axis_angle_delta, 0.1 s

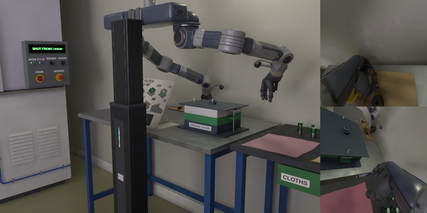R 372 -477 1057, 0 0 -100, 66 76 0, 52, tips 15 13 124, 23 80 126, 7 80 125, -10 41 66, -22 40 59. L 669 117 888, 2 1 -100, -81 -59 -2, 3, tips 18 -33 106, 19 -58 108, 6 -45 64, -10 -41 58, -22 -41 52. Base. Camera -962 -1181 1270, 66 73 -17, 74 -67 -1

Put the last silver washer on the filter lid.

right position: 0.0 0.0 0.0; rotation: -0.99 0.09 0.11 0.1; gripper: 5.2; thumb: 0.0 0.1 0.0; index: 0.0 0.0 0.0; ring: 0.0 0.0 -0.1; little: 0.0 0.0 -0.1
left position: -0.6 -0.1 1.9; rotation: 0.03 0.02 -1.00 1.8; gripper: 0.0; thumb: 0.0 -0.3 -0.2; index: 0.1 0.3 -0.2; middle: 0.0 0.0 0.0; ring: 0.0 0.0 0.0; little: 0.1 0.1 0.1
base: 0.0 0.0 0.0
